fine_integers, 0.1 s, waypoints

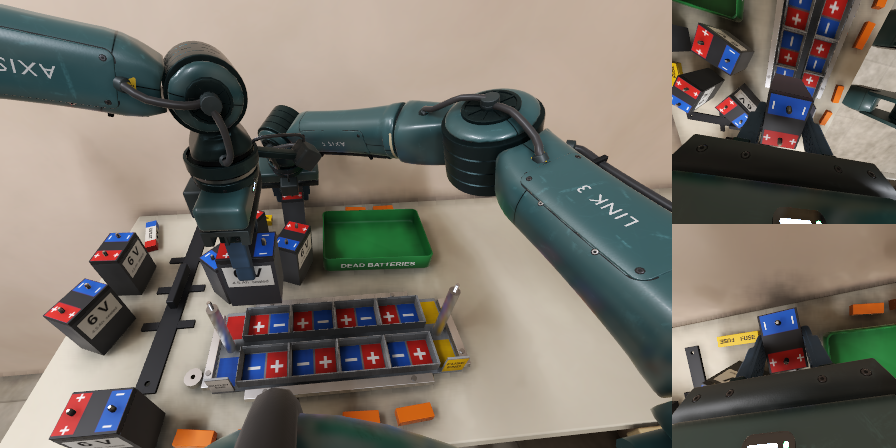R 658 -14 87, 42 -2 -91, -6 -100 -1, 47. L 394 52 192, 0 1 -100, -100 10 0, 47. Base. Head -10 42. Camera 112 -14 485, 73 -13 -67, -17 -98 0
65790,-1355,8718,30610,-883,6815,4701,39357,5163,19153,-21053,23192,111,4695,0,0,0,-1751,7332

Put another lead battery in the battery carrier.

65773,-1404,8646,30679,-951,6758,3702,39325,5320,15507,-20769,23443,109,3703,-3,-5,-2,-1747,7328
